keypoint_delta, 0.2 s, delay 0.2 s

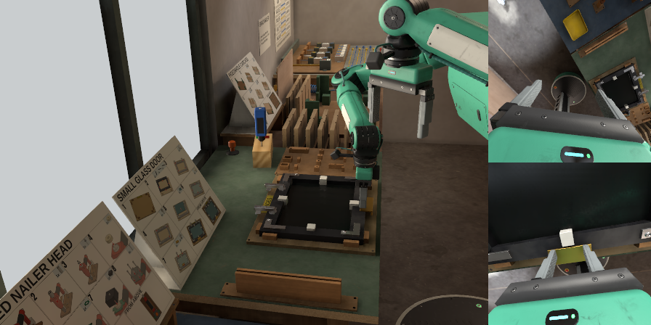R 329 780 1421, 0 100 0, 24 0 97, 54. L 281 355 948, 1 100 0, -56 0 83, 110. Base. Camera 821, -2 41 91, 100 6 0

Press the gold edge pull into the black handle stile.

R501516500500501499500501499 L501500500499500500499499500 B500500500
